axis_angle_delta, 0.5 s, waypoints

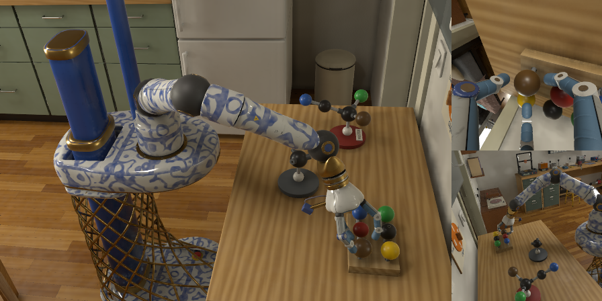R 645 -314 85, 39 -33 -86, 44 89 -14, 59, tips 0 -38 147, 33 19 147, -32 19 147. Base. Camera 531 -1167 1001, -18 78 -60, 98 17 -7

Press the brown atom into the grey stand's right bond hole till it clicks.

position: 0.7 -0.7 -1.5; rotation: -0.59 -0.77 -0.25 0.2; gripper: 4.3; thumb: 0.0 0.9 0.0; index: -0.7 -0.3 0.0; middle: 0.9 -0.5 0.0
base: 0.0 0.0 0.0
